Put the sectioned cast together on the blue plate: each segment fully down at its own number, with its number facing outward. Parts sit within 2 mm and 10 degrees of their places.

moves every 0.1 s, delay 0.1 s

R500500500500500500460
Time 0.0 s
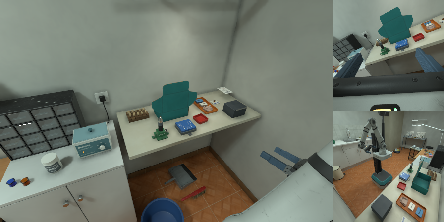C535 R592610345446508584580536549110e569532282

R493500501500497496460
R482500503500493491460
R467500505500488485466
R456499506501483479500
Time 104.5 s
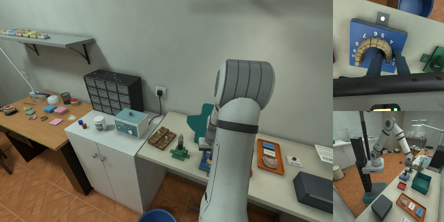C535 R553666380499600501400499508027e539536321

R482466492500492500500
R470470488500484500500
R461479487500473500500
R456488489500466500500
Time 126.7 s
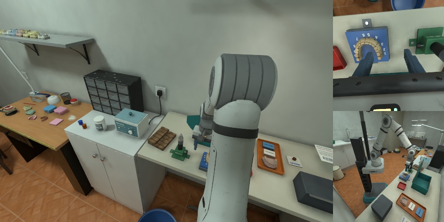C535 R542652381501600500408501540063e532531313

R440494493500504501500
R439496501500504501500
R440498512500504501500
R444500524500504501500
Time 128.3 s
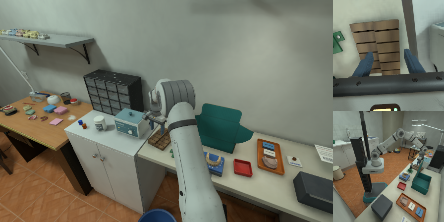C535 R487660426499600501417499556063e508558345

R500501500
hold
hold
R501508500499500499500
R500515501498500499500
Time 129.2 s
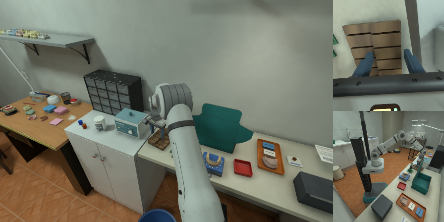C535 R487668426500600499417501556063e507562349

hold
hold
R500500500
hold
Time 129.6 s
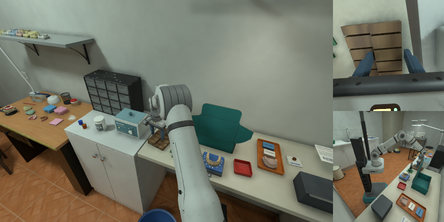C535 R487669426500600499417501556063e507563349

R500500500500500500492
hold
hold
R500499500500500500492
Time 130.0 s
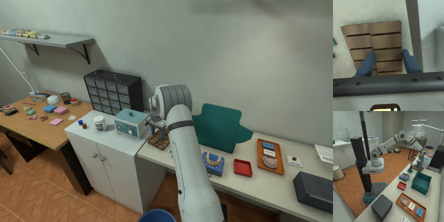C535 R487669426500600499417501556055e507563350

hold
R500499500500500500492
R503499503500497500500
R507499508500493500500
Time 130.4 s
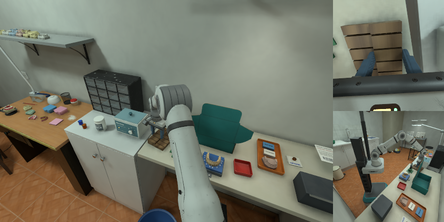C535 R487669426500600499417501556055e507563349

R510499514500489500500
R512499518500484500500
R511500519500481500500
R510499519501481500500
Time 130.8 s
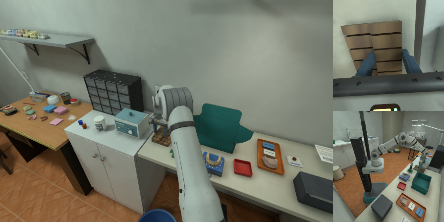C535 R492669433500600499408501538055e509566352

R509499518500482500500
R509500517500481500500
R508500515500481499500
R508499513500481499500
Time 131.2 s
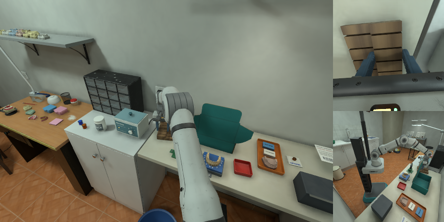C535 R495669440500600499401500511055e511573357

R509499513501481500500
R511499512500481500500
R512499512500482500500
R511499511500482500500
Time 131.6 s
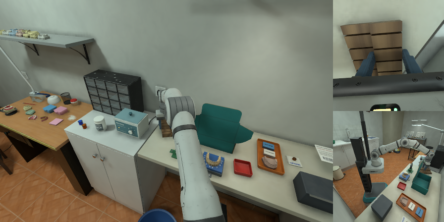C535 R499669446501600499402500482055e513578360

R513499510501481500500
R514499509501481500500
R515499508500481500500
R516499507500481500500
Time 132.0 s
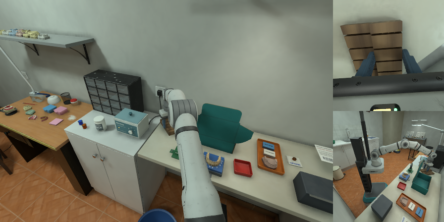C535 R505669450500600500411500455055e515582362

R518499507500481500500
R519499506500482499500
R520499506500482499500
R521499506500481500500
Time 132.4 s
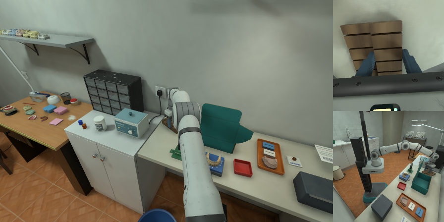C535 R513669453501600499427500432055e519586364

R523499506500481500500
R523499505501481500500
R522499504501483500500
R518498503500486500500
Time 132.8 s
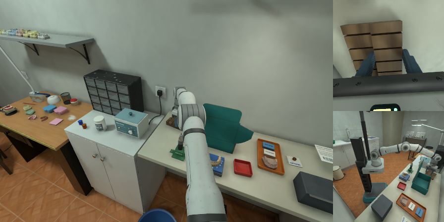C535 R523669456501600500449500414055e524589365

R512499502500491500500
hold
R501498500
hold
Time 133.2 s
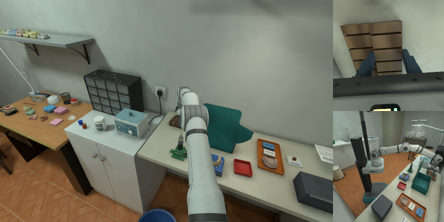C535 R527669456501600500459500409055e527590366

hold
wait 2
R500498499
hold
hold
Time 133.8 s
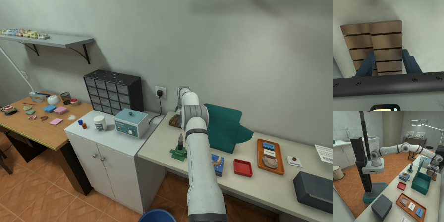C535 R527669456501600500459500409055e527590366

hold
R500499500500500500510
hold
hold
hold
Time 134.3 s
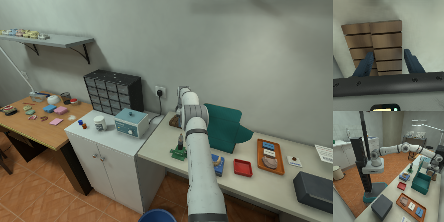C535 R527669456501600500459500409065e527590366

R500498500
R500491500
R499481499501499500500
R493474494506497500500
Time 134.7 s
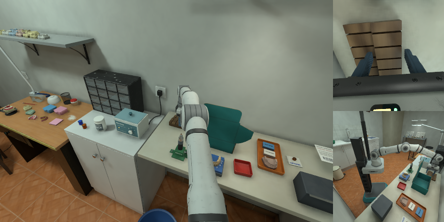C535 R527666456501600500459500409065e527589365

R487469487511496500500
R480466478512495500500
R476466474510496500500
R473468472509496500500
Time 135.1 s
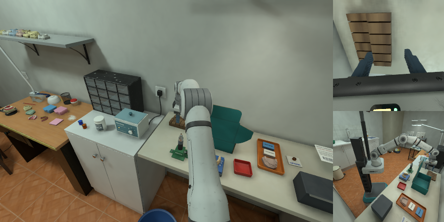C535 R520653450500599515465514408065e524568356

R472468471508496501500
R473468470508496501500
R473469470508497501500
R472471470508497501500
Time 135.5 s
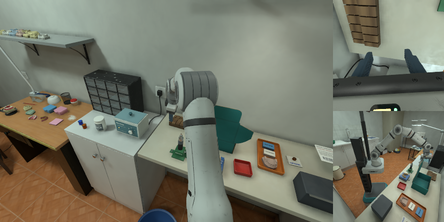C535 R508639437498596528470526408065e520548338

R473472472509496502500
R477476476509496502500
R481482480508496502500
R487490487508496501500
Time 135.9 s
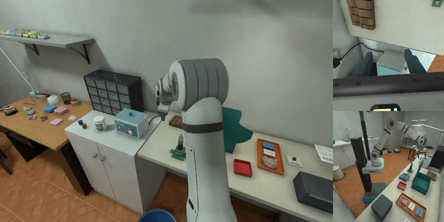C535 R498628426494591541474538411065e517536322

R492496493507497501500
R497499498504498501500
hold
hold
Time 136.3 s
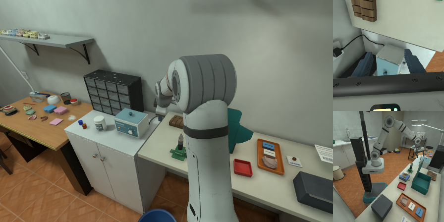C535 R495626423492587548477545414065e517532315

hold
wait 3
R500501501
hold
hold
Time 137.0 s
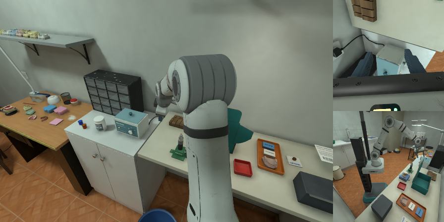C535 R495627423491588548477545414065e517532315

hold
R502496488
R505493475
R508489462
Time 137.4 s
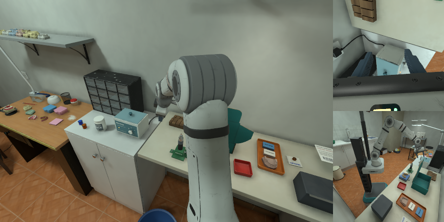C535 R495626421491588548477545414065e517532313

R509488455
R510488451
R510487449
R510487448
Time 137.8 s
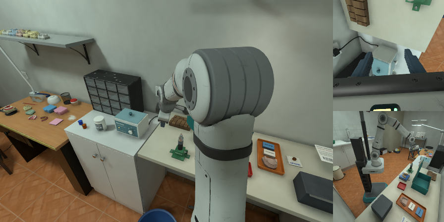C535 R499622403491587548477545414065e521525296

R510487449
R511487450
R510487451
R509489456
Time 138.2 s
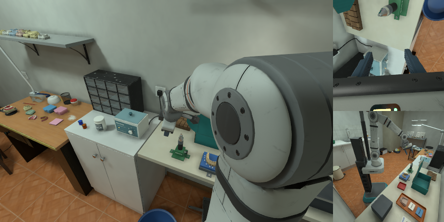C535 R503616381491587548477545414065e526522273

R507491463
R505493473
R504495481
R502497490
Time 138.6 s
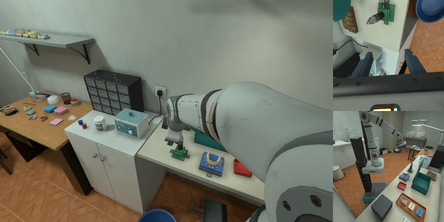C535 R506612365491587548477545414065e529523254

hold
hold
R500500501
hold
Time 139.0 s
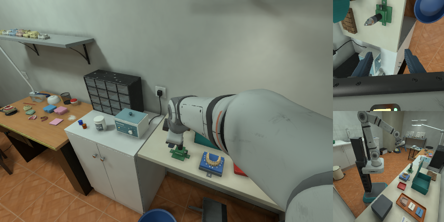C535 R507611362491587548477545414065e530524251

hold
hold
hold
hold
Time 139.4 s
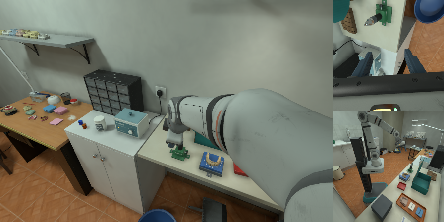C535 R507611363491588548477545414065e530524251

hold
hold
hold
hold
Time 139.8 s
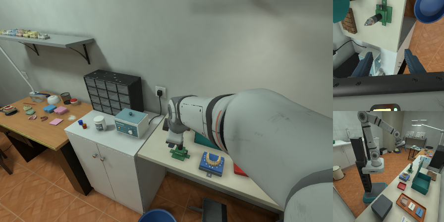C535 R507611363491588548477545414065e530524251

done
